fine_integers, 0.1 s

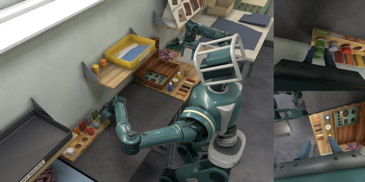R 311 -304 1082, 0 -1 -100, 100 -1 0, 58. L 576 257 881, 57 1 -82, -1 100 1, 32. Base. Camera -134 1045 1958, 40 -65 -65, -85 -52 0
31122,-30377,108154,22245,22106,-38,5818,57623,25671,88073,-47,25299,130,3190,0,0,0

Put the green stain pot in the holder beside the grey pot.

31108,-30383,108153,22246,22108,-35,5818,58476,25610,87669,-46,25255,118,2228,0,0,0
